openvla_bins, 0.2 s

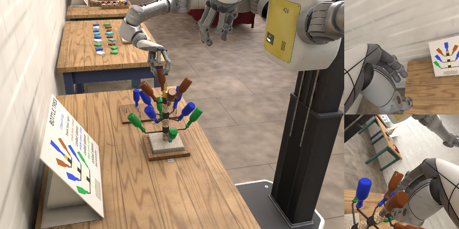R -47 -171 1362, 16 99 0, 85 -14 -51, 25, tips 15 29 134, 26 71 136, 7 70 135, -11 47 60. L 109 -196 841, -12 80 59, 79 -29 54, 39, tips 14 -23 134, 26 -78 136, 7 -78 136, -11 -43 71. Base. Camera 1577, 1 -88 -48

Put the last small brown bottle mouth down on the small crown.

129 137 127 128 128 128 26 128 128 128 128 128 128 128 128 128 128 128 128 128 128 128 128 128 128 96 128 128 128 128 128 128 128 128 128 128 128 128 128 128 128
